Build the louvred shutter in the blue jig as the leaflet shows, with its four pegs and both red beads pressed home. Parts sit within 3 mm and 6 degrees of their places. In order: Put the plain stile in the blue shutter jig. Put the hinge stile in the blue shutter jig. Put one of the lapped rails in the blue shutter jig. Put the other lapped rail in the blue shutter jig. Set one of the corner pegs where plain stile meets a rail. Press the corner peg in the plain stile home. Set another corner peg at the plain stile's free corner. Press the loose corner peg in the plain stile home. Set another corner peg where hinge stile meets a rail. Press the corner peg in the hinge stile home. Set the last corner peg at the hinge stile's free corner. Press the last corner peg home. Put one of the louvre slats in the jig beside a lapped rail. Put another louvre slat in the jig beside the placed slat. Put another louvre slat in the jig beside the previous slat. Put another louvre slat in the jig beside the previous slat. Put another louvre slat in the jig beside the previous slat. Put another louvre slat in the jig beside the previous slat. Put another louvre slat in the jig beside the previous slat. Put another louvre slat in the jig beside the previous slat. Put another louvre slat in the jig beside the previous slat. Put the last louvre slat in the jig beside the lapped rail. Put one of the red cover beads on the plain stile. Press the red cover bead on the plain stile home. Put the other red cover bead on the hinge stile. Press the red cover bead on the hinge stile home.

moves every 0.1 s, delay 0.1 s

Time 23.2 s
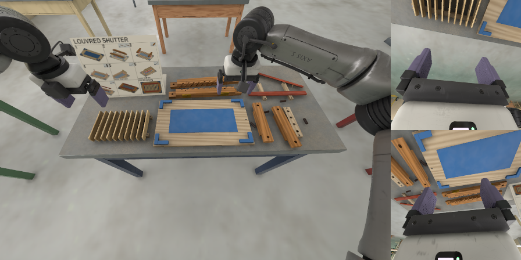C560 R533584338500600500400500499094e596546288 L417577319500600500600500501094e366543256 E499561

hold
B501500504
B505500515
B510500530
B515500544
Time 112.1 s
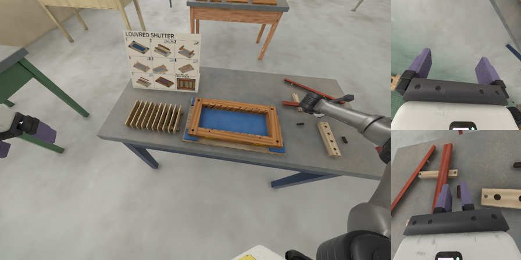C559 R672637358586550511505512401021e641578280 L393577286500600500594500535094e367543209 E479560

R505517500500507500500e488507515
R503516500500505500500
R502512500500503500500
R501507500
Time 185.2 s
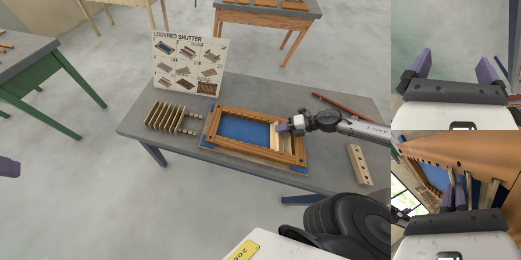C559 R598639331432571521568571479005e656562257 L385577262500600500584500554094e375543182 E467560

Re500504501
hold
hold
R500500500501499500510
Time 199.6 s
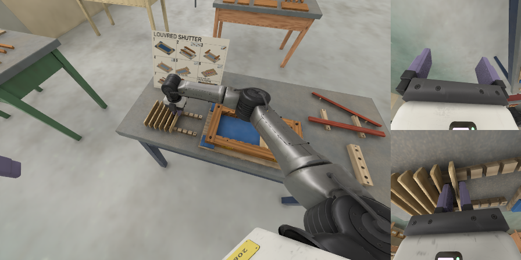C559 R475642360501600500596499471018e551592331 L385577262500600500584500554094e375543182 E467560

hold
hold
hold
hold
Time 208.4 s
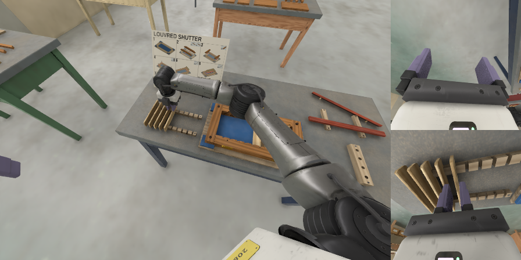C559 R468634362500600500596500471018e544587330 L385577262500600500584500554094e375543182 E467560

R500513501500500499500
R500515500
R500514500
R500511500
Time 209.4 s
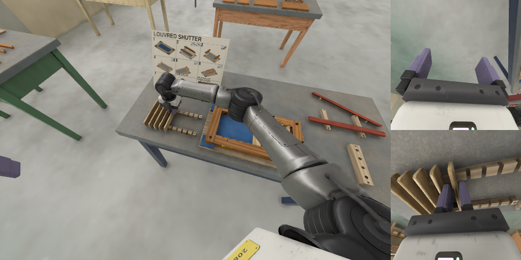C559 R469641362501600500596499470018e543590329 L385577262500600500584500554094e375543182 E467560

hold
hold
hold
hold
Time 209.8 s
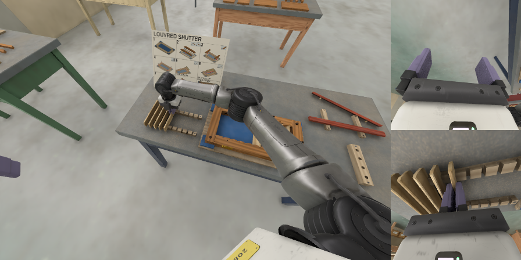C559 R469641362501600500596499470005e543590329 L385577262500600500584500554094e375543182 E467560

hold
R499493500
R500485500
R504475499
R511471498500500501500
R525474495500500503500
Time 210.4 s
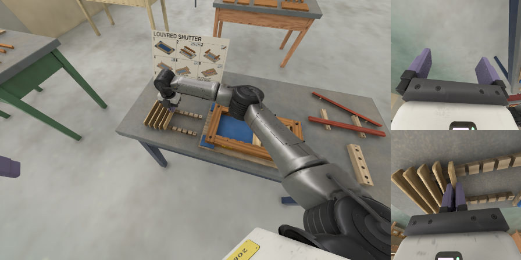C559 R469636362501600500596499470005e544588330 L385577262500600500584500554094e375543182 E467560

R539481492501500504500
R549489489502500507500
R552494488502500509500
R554498488502500511500
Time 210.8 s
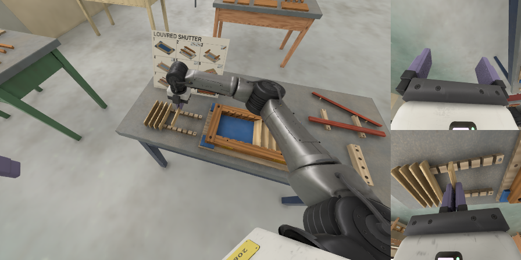C559 R483627359494600503595506471005e564586333 L385577262500600500584500554094e375543182 E467560

R554500488503499512500e575499487
R555501487503500512500
R555501487503500512500
R554501488503500512500
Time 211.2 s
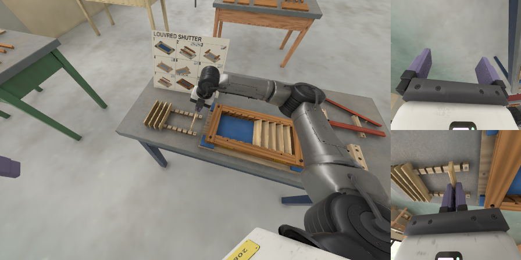C559 R505626354478597508593523472005e594586328 L385577262500600500584500554094e375543182 E467560

R554500488503500512500
R554500488503500512500
R554500488503499512500
R554500488503499512500
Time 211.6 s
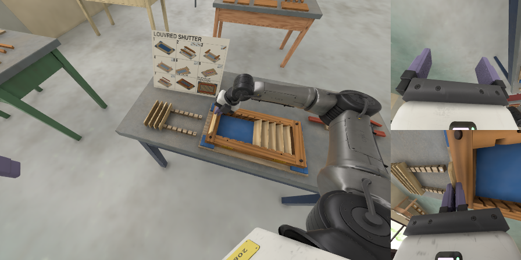C559 R528626348461591512587541473005e622581313 L385577262500600500584500554094e375543182 E467560

R554499488503500513500
R554499488504500513500
R554499488504500512500
R554499488503500511500e525469452
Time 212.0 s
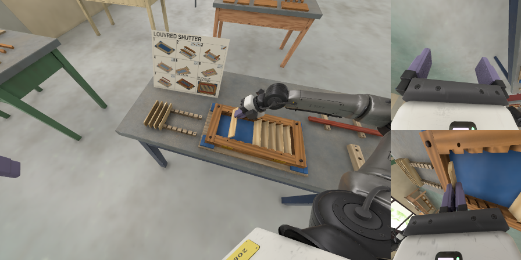C559 R551626343445582517579557476005e642566292 L385577262500600500584500554094e375543182 E467560

R553500489503500510500e520480455
R548504490503500508500e517491459
R541509491502500505500
R527514494
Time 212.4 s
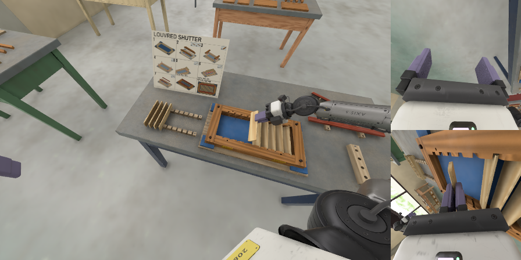C559 R573627338434573521569569479005e651557273 L385577262500600500584500554094e375543182 E467560

R514514497500499501500
R505509499
R501503500
hold
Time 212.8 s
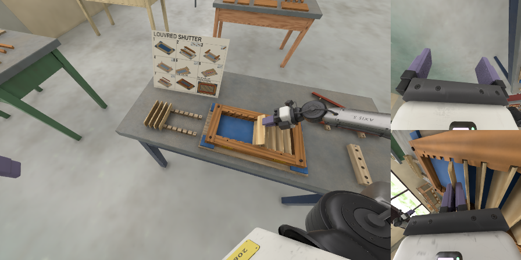C559 R581631336432571521568571480005e653558269 L385577262500600500584500554094e375543182 E467560

hold
hold
R496505501
R491510503
R486514504500501500500
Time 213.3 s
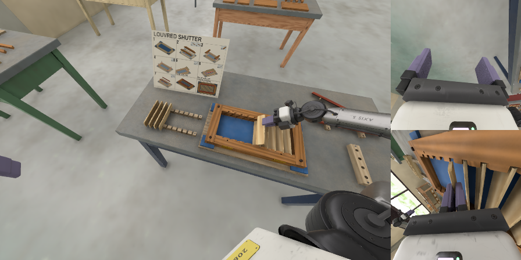C559 R580632337433571521568571480005e653558270 L385577262500600500584500554094e375543182 E467560

R484516505
R485516504
R488513504
R493507502
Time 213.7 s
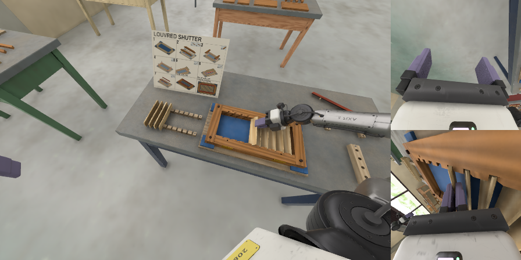C559 R574638339433571521568571479005e650561277 L385577262500600500584500554094e375543182 E467560

hold
hold
R501500500500500500510
R500500500500500500508
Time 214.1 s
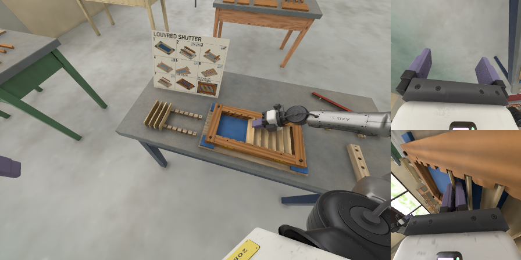C559 R572640339433571521568571479005e649562279 L385577262500600500584500554094e375543182 E467560

hold
hold
R501499500
R505495498
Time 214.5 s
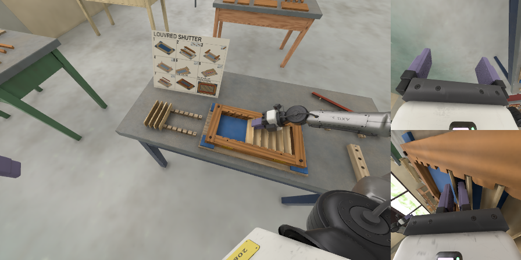C559 R572640339433571521568571479013e649562279 L385577262500600500584500554094e375543182 E467560

R508490498
R503486498
R492484501500500499500
R474487505499500498500
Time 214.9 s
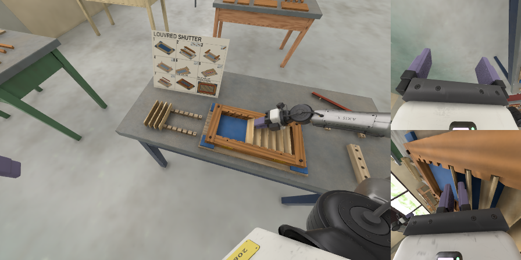C559 R574637338433571521568571479013e650560276 L385577262500600500584500554094e375543182 E467560

R459493509498499496505
R450497511497499493500
R447498512497500490500
R447497512497501489500
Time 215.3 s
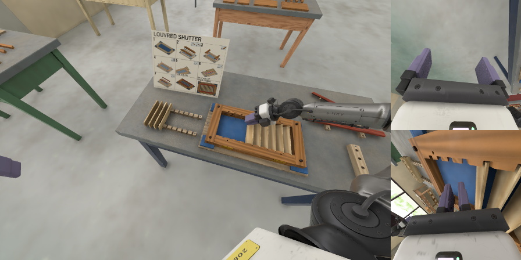C559 R560633341437575518572566478016e646562287 L385577262500600500584500554094e375543182 E467560

R447497513497501488500
R447497513497501488500e460536544
R446497512497500488500e452529545
R446497512497500488500e446525543
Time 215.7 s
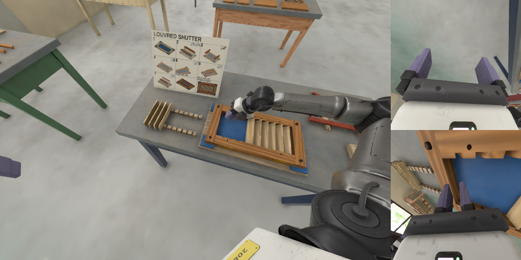C559 R537632347451586515582551475018e632577305 L385577262500600500584500554094e375543182 E467560

R447498512497500488500e441521540
R447498512496500488500
R447497511496500488500
R447497511497500489500
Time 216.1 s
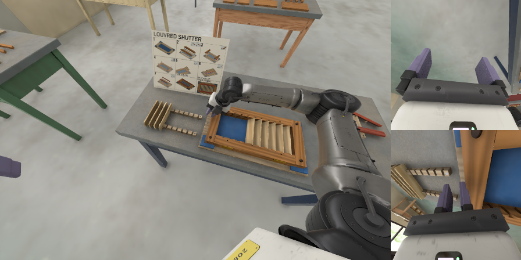C559 R515631352467594510590535473018e608586322 L385577262500600500584500554094e375543182 E467560

R447498511497500489500
R447497512497500488500
R447496512497500488500
R446497512497500489500
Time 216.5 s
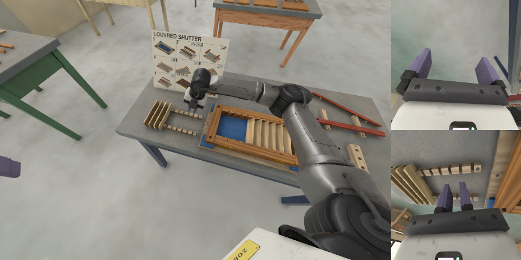C559 R493630357483598505594518471018e579588331 L385577262500600500584500554094e375543182 E467560

R447499511497500490500
R451503511498500492500
R457508510499500495500
R471513507
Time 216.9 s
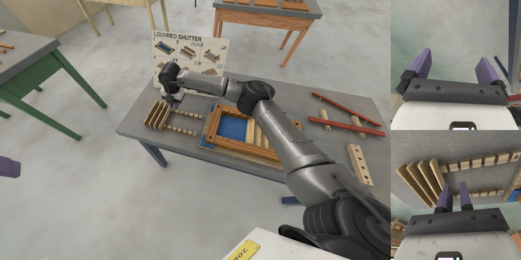C559 R471629362498600500596502471018e548585332 L385577262500600500584500554094e375543182 E467560

R484514504500500499500
R495510503
hold
hold
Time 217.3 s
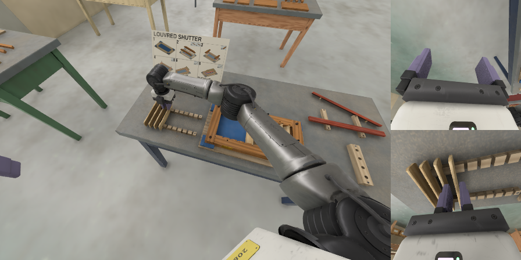C559 R462634364501600499596499471018e535586328 L385577262500600500584500554094e375543182 E467560

hold
hold
R500504500
R500508501
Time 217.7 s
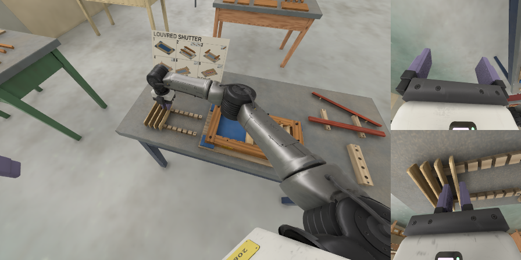C559 R462634364500600500596500471018e535586328 L385577262500600500584500554094e375543182 E467560

R500513501
R500515500
R499514500
R499511500
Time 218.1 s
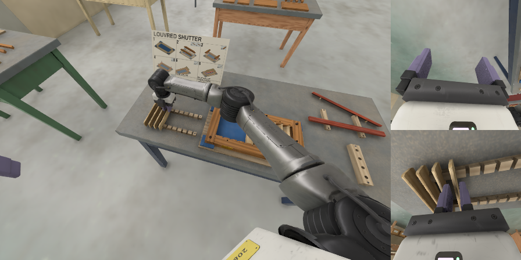C559 R462639364500600500596500471018e535588328 L385577262500600500584500554094e375543182 E467560

R500506500
hold
hold
R500500500500500499482
hold
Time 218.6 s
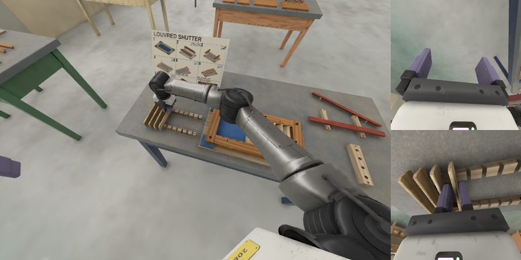C559 R462641364500600500596500471018e534589327 L385577262500600500584500554094e375543182 E467560

hold
hold
hold
hold
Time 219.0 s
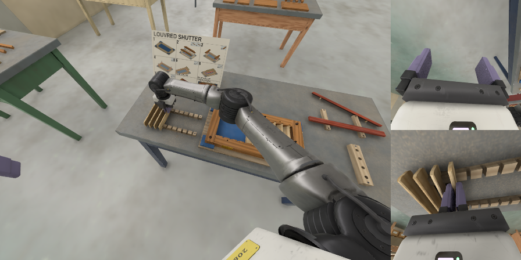C559 R462642364501600500596499471006e534589327 L385577262500600500584500554094e375543182 E467560

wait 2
R500493500
R501485500
R504475499500500501500
R511471498
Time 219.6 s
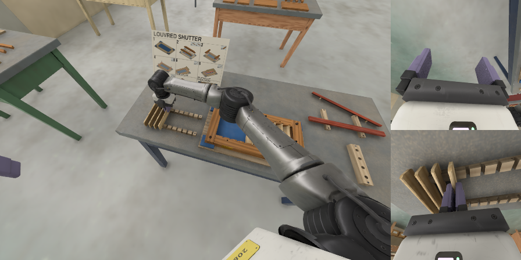C559 R462639364501600500596499471005e534588328 L385577262500600500584500554094e375543182 E467560

R525473495501500502500
R537480492501500504500
R547488490501500507500
R552495489502500510500
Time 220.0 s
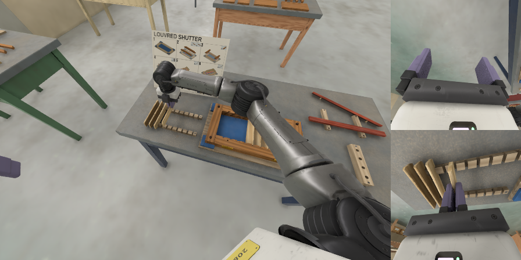C559 R471628362497600502596503471005e549584332 L384577262500600500584500554094e375543182 E467560

R554499488503500512500
R554500487503500512500
R553500488503500512500
R553501488503500512500
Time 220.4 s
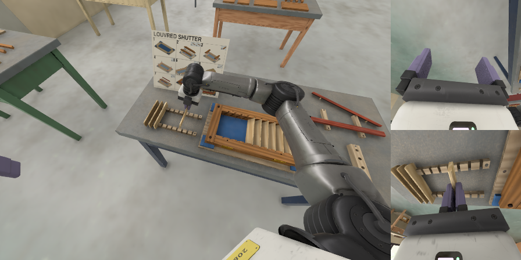C559 R493626357482598506594519471005e579587331 L385577262500600500584500554094e375543182 E467560

R554501488503500512500
R554500488503500512500
R554500488503499512500
R553500488503499512500
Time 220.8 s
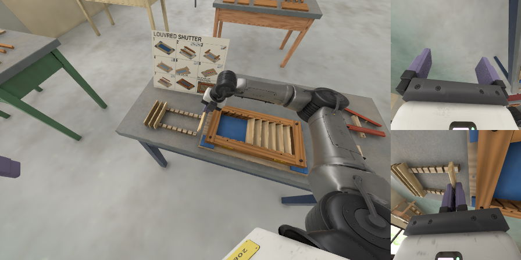C559 R515626352465593511589537473005e609585321 L385577262500600500584500554094e375543182 E467560

R553500488503500512500
R553500488503500512500
R554499489503500512500
R554499489503500512500
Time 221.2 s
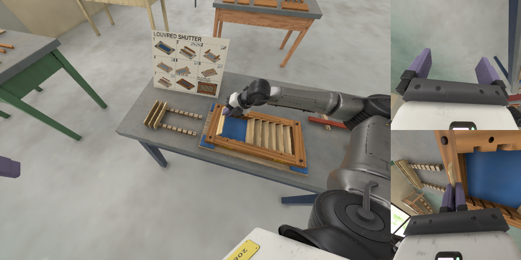C559 R537626347449585515581553476005e633575304 L385577262500600500584500554094e375543182 E467560

R553500488503500512500e530464454
R552501488503500511500e525470455
R548504490503500508500e519480461
R541509492502500505500
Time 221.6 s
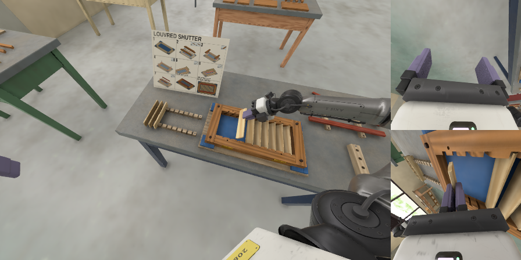C559 R560626342436574519571567478005e647560284 L385577262500600500584500554094e375543182 E467560

R526513495
R514513497
R505509499
hold
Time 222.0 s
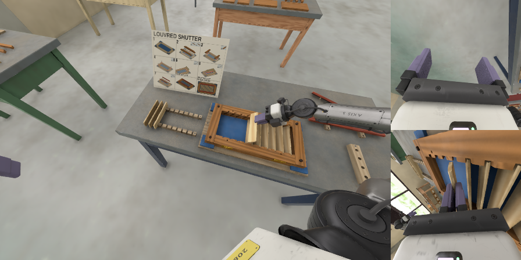C559 R572631339433571521568570479005e650558276 L385577262500600500584500554094e375543182 E467560

hold
hold
hold
R496504501500500501500
R491509503
